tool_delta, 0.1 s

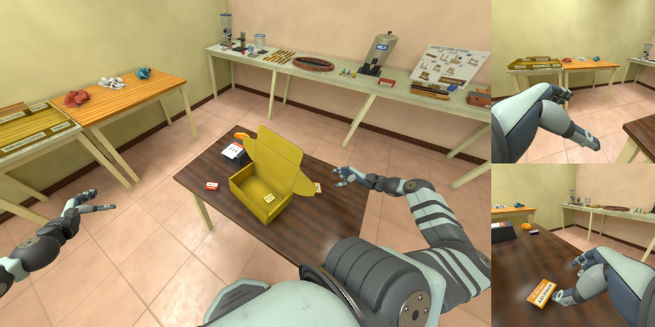R 405 598 438, -74 67 11, 13 -2 99, 39, tips 12 4 105, 13 74 105, 5 37 62, -9 34 56. L -476 488 270, 36 60 71, 85 10 -51, 81, tips 13 10 103, 18 -89 104, 3 -89 105, -11 -90 102. Base. Head -24 49. Camera 686, 0 75 66, 100 0 0

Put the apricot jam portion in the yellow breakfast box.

R490491505501500503501t500500500i500499500m500500500r500500500 L500500500 B500500500
